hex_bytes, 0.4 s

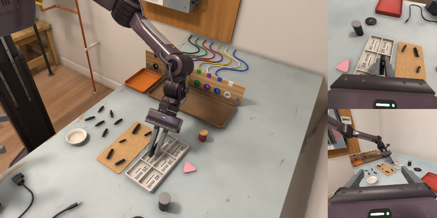R -411 490 423, 92 8 38, 38 -1 -93, 110. L -13 632 492, -32 70 -64, -90 0 44, 13. Camera 1455, 2 68 73, 100 -3 0

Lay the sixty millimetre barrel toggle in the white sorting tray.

8007FF7FF8008008000007E480B877800800800FFF
